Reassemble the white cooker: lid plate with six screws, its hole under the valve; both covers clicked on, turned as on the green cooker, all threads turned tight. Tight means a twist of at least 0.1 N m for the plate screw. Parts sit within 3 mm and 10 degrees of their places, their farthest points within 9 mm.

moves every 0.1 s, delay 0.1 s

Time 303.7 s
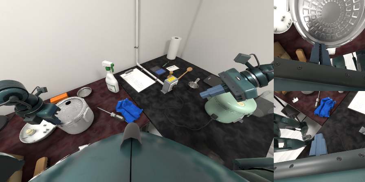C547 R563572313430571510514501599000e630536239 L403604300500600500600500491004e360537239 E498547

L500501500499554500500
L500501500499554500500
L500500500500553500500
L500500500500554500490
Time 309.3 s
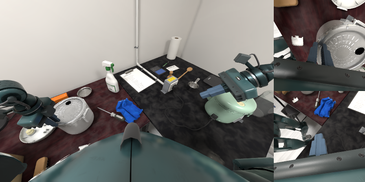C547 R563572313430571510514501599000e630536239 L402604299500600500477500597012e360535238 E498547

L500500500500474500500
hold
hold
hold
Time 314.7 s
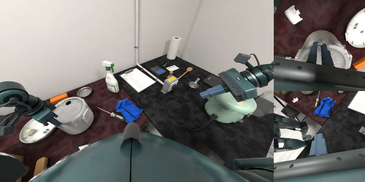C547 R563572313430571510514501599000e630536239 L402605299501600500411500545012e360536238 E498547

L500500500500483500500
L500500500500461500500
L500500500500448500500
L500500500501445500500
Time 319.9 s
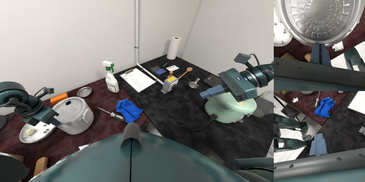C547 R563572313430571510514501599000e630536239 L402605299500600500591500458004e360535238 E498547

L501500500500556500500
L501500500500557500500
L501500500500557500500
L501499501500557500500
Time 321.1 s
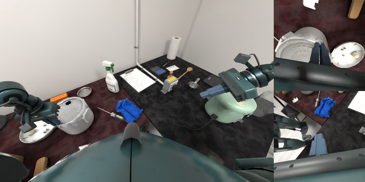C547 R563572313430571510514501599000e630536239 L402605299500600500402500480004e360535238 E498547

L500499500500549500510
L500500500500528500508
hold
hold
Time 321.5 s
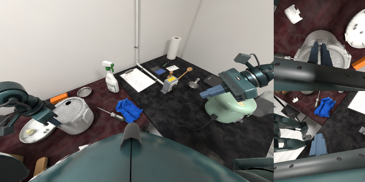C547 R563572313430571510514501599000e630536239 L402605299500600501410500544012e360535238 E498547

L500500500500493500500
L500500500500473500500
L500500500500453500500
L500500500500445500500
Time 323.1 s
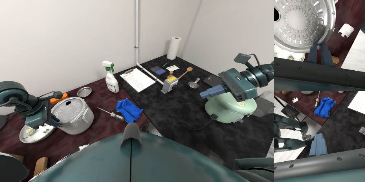C547 R563572313430571510514501599000e630536239 L402605299500600500560500420012e360535238 E498547

L500500500500444500500
L500500500500444500500
L500500500501444500500
L500500500501444500500
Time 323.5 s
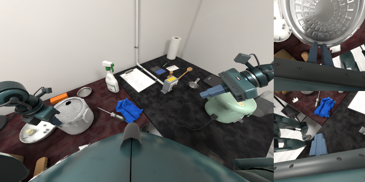C547 R563572313430571510514501599000e630536239 L402605299500600500600500490012e360536239 E498547

L500500500501444499500
L500500500501444499500
L500500499500444500500
L500500500500444500500
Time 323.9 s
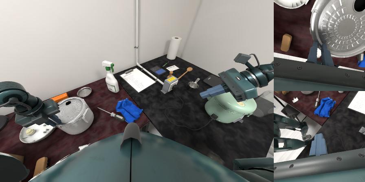C547 R563572313430571510514501599000e630536239 L402605299500600501574499568012e360535238 E498547

L500500501501444500500
L500500500501444499500
L500500499500445499500
L500500500500445500500
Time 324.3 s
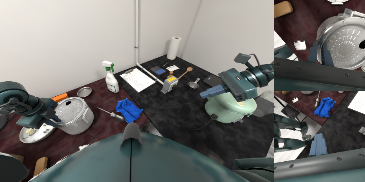C547 R563572313430571510514501599000e630536239 L402605299500600501498499600012e360535238 E498547

L500500501500451500500
L500500500500471500500
hold
L500500500500499500500
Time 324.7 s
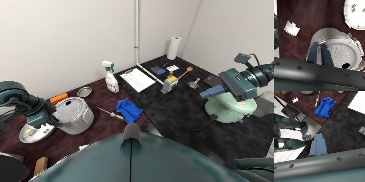C547 R563572313430571510514501599000e630536239 L402605299500600500438500578012e360536239 E498547

hold
L500500500500500500488
L500500499
hold
hold
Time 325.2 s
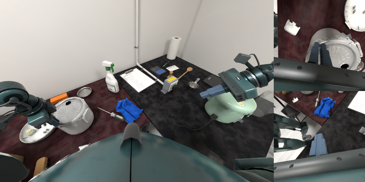C547 R563572313430571510514501599000e630536239 L402605299500600500437500577005e360535239 E498547

L499500499500507500500
L499500499500528500500
L499500500500547500500
L500500500499555500500
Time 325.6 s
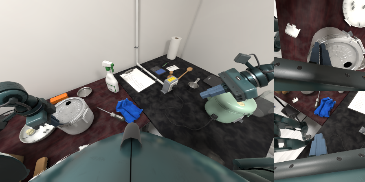C547 R563572313430571510514501599000e630536239 L402605299500600500452500588004e360535238 E498547

L500500500499555501500
L500500500500556501500
L500500500500556500500
L500500500499556500500
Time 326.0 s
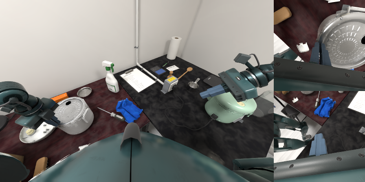C547 R563572313430571510514501599000e630536239 L402605299500600500532500595004e360535238 E498547

L500500500499556500500
L500500500500556500500
L500500500500556500500
L500500500500556501500
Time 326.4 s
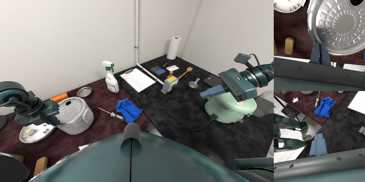C547 R563572313430571510514501599000e630536239 L402605299500600500592500540004e360535238 E498547

L500500499500556501500
L500500499499556500500
L500499499499556500500
L500499500499556501500
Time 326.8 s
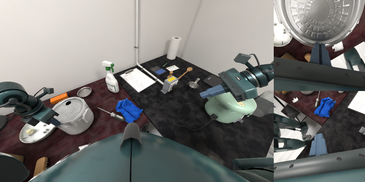C547 R563572313430571510514501599000e630536239 L402605299500600501591500458004e360534238 E498547

L500500500500555501500
L500500500499556500500
L500499500499557500500
L500499500500556500500
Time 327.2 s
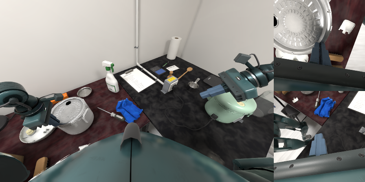C547 R563572313430571510514501599000e630536239 L402605299500600500530500405004e360535238 E498547

L500499500500556500500
L500499500500556501500
L500499500499556501500
L500499500499556501500
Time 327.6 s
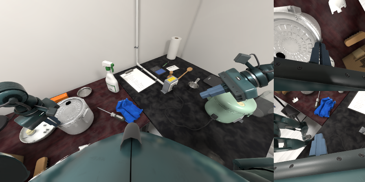C547 R563572313430571510514501599000e630536239 L402605299500600500449501414004e360534238 E498547

L500499500500557500500
L500499500500557500500
L500499500500556501500
L500499500500557501500
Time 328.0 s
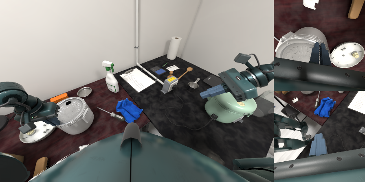C547 R563572313430571510514501599000e630536239 L402605299501600500402501480004e360534238 E498547

L500499500500550501510
L500499500500528501508
hold
L500500500500501500500
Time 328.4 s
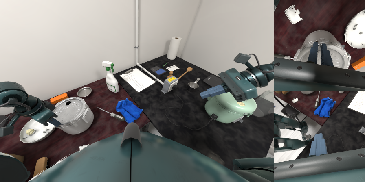C547 R563572313430571510514501599000e630536239 L402605299500600501410500544013e360534238 E498547

L500501500500493500500
L500500500500472500500
L500500500500453499500
L500500501501445499500
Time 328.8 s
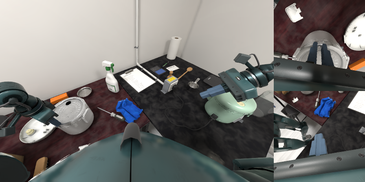C547 R563572313430571510514501599000e630536239 L402605299500600500404500529012e360534238 E498547

L500500500500444500500
L500500499500445500500
L500500500501445500500
L500500500501445499500
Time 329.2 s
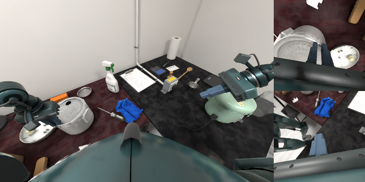C547 R563572313430571510514501599000e630536239 L402605299500600500414500449012e360535238 E498547

L500500500501444499500
L500500500500444500500
L500500500500445500500
L500500501501445499500
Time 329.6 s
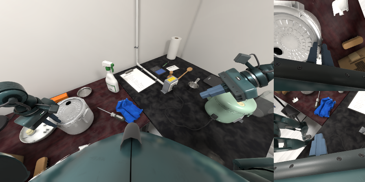C547 R563572313430571510514501599000e630536239 L402605299500600500481500402012e360534238 E498547

L500500500501444499500
L500500500500444500500
L500500500500444500500
L500500500501444500500
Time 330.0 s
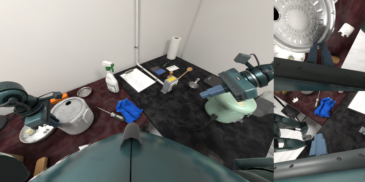C547 R563572313430571510514501599000e630536239 L402605299500600500560500420012e360535238 E498547

L500500500501444500500
L500500500501444500500
L500500500500444499500
L500500500500444499500
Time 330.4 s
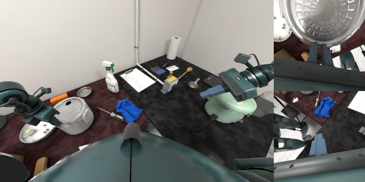C547 R563572313430571510514501599000e630536239 L402605299500600500600500491012e360534238 E498547

L500500500501445500500
L500500500501444500500
L500500500500444500500
L500500500500444500500
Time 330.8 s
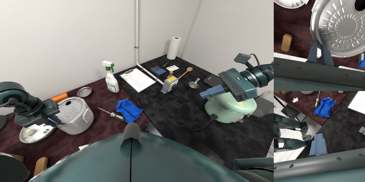C547 R563572313430571510514501599000e630536239 L402605299500600501574499568012e360534238 E498547

L500500500501444500500
L500500500501444499500
L500500500500444499500
L500500500500445500500
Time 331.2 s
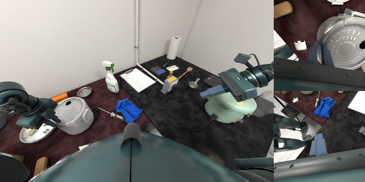C547 R563572313430571510514501599000e630536239 L402605299500600501498499600012e360534238 E498547

L500500500500451500500
L500500500500472500500
hold
L500500500500499500500
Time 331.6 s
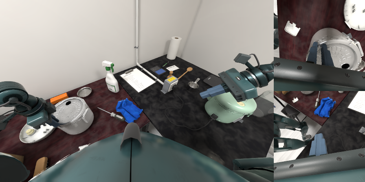C547 R563572313430571510514501599000e630536239 L402605299500600500438500578012e360535238 E498547

hold
hold
L500500500500501500488
hold
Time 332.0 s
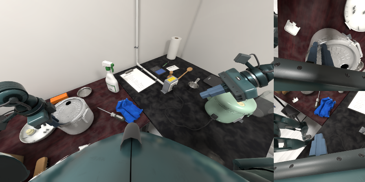C547 R563572313430571510514501599000e630536239 L402605299500600500437500577012e360535238 E498547

hold
hold
L500500500500506500500
L500500500500527500500
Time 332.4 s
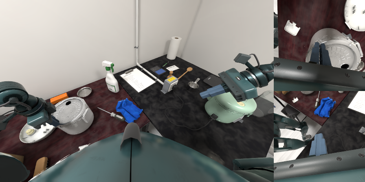C547 R563572313430571510514501599000e630536239 L402605299500600500437500578004e360535238 E498547

L500500500500547500500
L500500500500555500500
L500500500500556500500
L500500500500556501500
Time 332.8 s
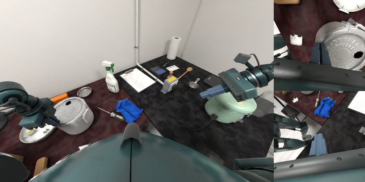C547 R563572313430571510514501599000e630536239 L402605299500600500491500600004e360534238 E498547

L500500500499556501500
L500500500499556501500
L500500500499556500500
L500500500500557500500
